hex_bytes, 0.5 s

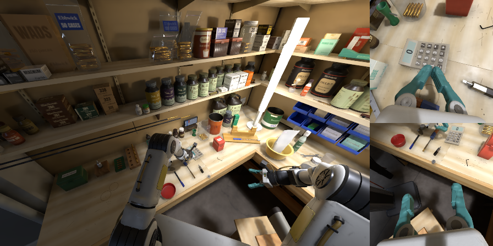R 346 633 336, -65 68 34, 37 -11 92, 72. L 59 762 595, 39 69 61, 55 35 -75, 0. Camera 1630, 0 62 79, 100 0 0

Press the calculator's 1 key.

7FF8038018008008000007AE7CAA1C800800800FFF
